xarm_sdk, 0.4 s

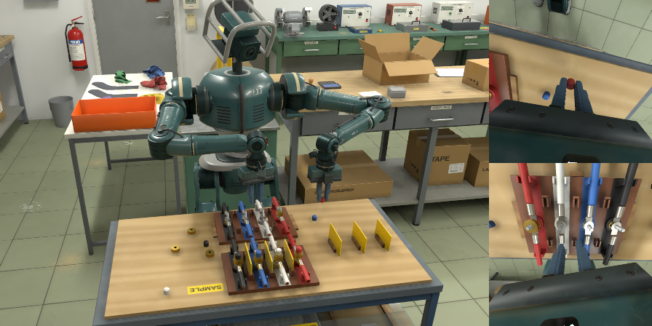R 402 10 105, 0 0 -100, 26 -97 0, 21. L 355 262 61, 1 -1 -100, -1 100 -1, 16. Base. Camera 1752 -229 903, -89 13 -44, 15 99 0
right.set_servo_cartesian([402.4, 9.7, 105.1, 179.9, 0.0, 15.0])
right.set_gripper_position(164)
left.set_servo_cartesian([354.7, 261.7, 60.8, -179.5, 0.7, -179.2])
left.set_gripper_position(123)
base.move(0.0, 0.0, 0.0)

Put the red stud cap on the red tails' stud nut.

right.set_servo_cartesian([467.2, -56.2, 109.8, 180.0, 0.1, 61.4])
right.set_gripper_position(319)
left.set_servo_cartesian([401.5, 157.4, 91.1, -179.1, 0.4, -179.2])
left.set_gripper_position(71)
